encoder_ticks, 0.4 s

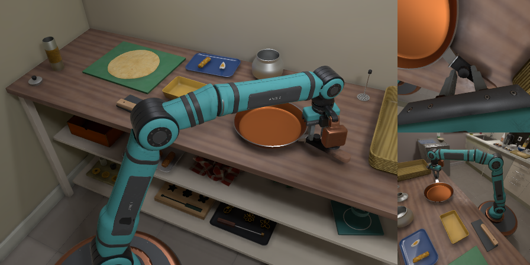R joints 23 19 77 0 83 99, 793 -309 79, 0 0 -100, 85 -53 0, 34. Camera -132 -831 1034, 45 58 -67, 75 -66 -7
2309,2268,2927,2049,2990,3175,34

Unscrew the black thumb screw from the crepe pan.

2309,2269,2928,2046,2991,3813,34
